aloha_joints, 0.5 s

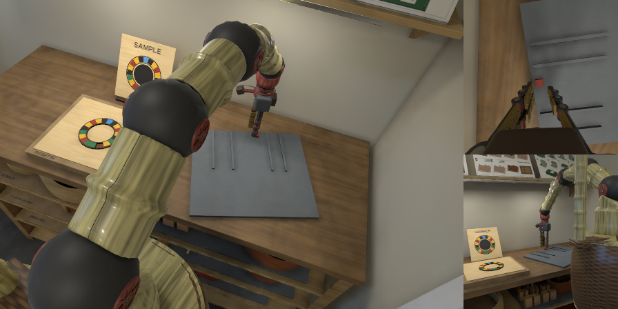R joints -5 60 23 46 1 52 67, 803 71 937, -1 1 -100, -89 -46 0, 32. Torso joints 415. Base. Camera -10 -185 1768, 60 24 -76, 49 -86 11
[-0.088, 1.046, 0.396, 0.802, 0.015, 0.900, 1.171, 0.24, 0.415, 0.000, 0.000, 0.000]

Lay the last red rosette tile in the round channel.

[-0.080, 1.076, 0.385, 0.776, 0.002, 0.897, 1.186, 0.24, 0.415, 0.000, 0.000, 0.000]
